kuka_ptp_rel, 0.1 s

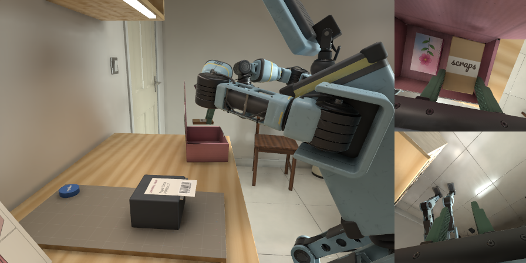R joints 135 52 -91 98 111 -108 49, 473 -297 991, -25 1 -97, -1 -100 -1, 41. L joints 130 0 -86 72 85 -101 106, 557 -34 975, 19 14 -97, 58 -82 -1, 54. Torso joints 356. Base. Camera 43 860 1228, 52 -81 -29, -84 -54 1

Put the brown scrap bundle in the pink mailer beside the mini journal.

L: PTP_REL {A1 -0.77, A2 0.03, A3 -0.40, A4 0.16, A5 -0.58, A6 0.59, A7 0.15}
L: GRIP(51.4)
